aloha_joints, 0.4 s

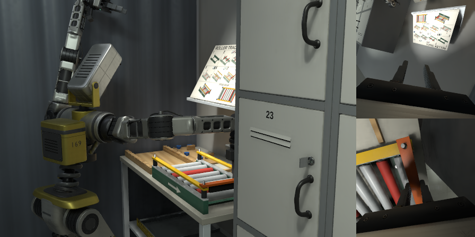R joints 60 112 -64 84 -79 89 -1, 222 -646 103, -1 0 -100, -41 -91 0, 24. L joints 168 -7 129 18 111 102 163, 312 44 757, 40 -87 -28, 88 45 -13, 41. Torso joints 356. Camera -964 -1358 551, 76 63 -16, 64 -77 -1
[2.928, -0.114, 2.254, 0.310, 1.941, 1.781, 2.843, 0.37, 1.040, 1.961, -1.124, 1.474, -1.374, 1.546, -0.018, 0.21, 0.356]

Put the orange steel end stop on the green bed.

[2.928, -0.115, 2.254, 0.310, 1.941, 1.781, 2.843, 0.37, 1.040, 1.964, -1.133, 1.481, -1.372, 1.537, -0.016, 0.00, 0.356]
